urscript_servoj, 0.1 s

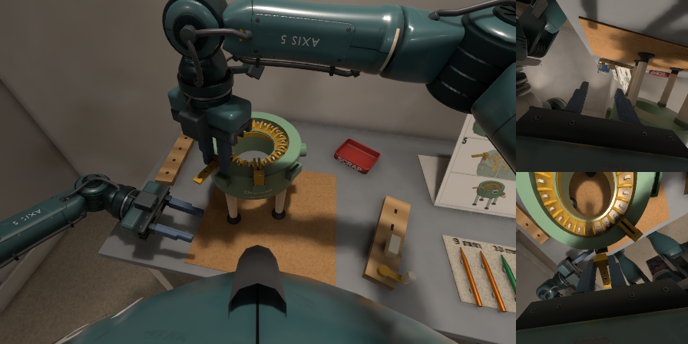R joints 96 4 -87 89 -82 92 116, 400 69 245, -3 3 -100, -52 -85 0, 23. L joints 28 52 -53 90 -43 69 -101, 366 135 89, -22 -95 -24, 98 -22 0, 48. Torso joints 409. Base. Head 0 49. Camera 107 0 551, 66 0 -75, 0 -100 0
servoj([1.6679, 0.0757, -1.5172, 1.5456, -1.4387, 1.6117, 2.0254]) # right
rq_move(202) # right
servoj([0.4970, 0.9127, -0.9253, 1.5790, -0.7548, 1.2101, -1.7676]) # left
rq_move(143) # left
set_torso([0.409])
set_base([0.000, 0.000, 0.0000])
set_head([-0.0014, 0.8537])

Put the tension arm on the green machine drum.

servoj([1.6660, 0.0776, -1.5192, 1.5486, -1.4408, 1.6098, 2.0249]) # right
rq_move(224) # right
